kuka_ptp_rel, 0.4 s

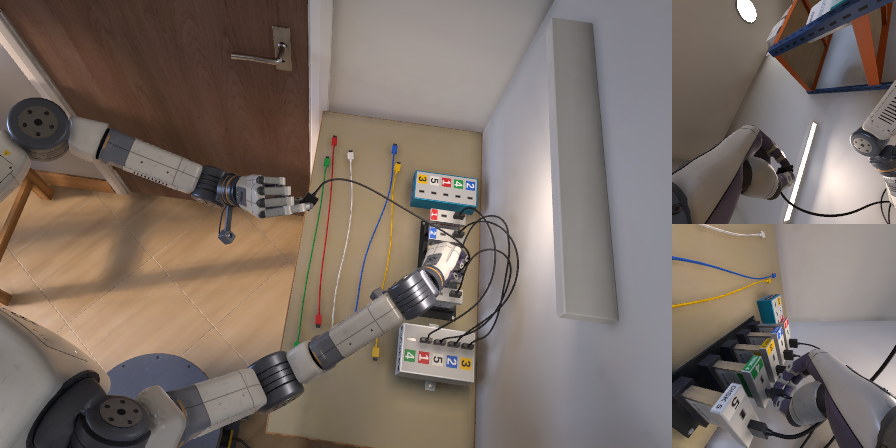R joints 36 20 25 77 15 -63 -73, 671 -568 938, 32 -62 -72, 90 45 1, 3, tips 15 39 123, 24 57 125, 6 57 125, -10 43 56, -22 42 51. L joints 91 2 -116 76 84 56 -31, 554 -254 1148, 51 -86 4, 54 29 -79, 0, tips 15 -40 124, 16 -59 125, 7 -45 63, -10 -43 56, -22 -42 51. Torso joints 703. Base. Camera 207 -480 2000, 37 17 -91, 50 -86 4

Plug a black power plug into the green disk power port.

R: PTP_REL {A1 -0.16, A2 0.10, A3 0.04, A4 -1.23, A5 0.29, A6 0.76, A7 -0.19}
R: GRIP(0.0)
L: PTP_REL {A1 -0.06, A2 -0.21, A3 -0.04, A4 -0.37, A5 -0.04, A6 -0.01, A7 0.21}
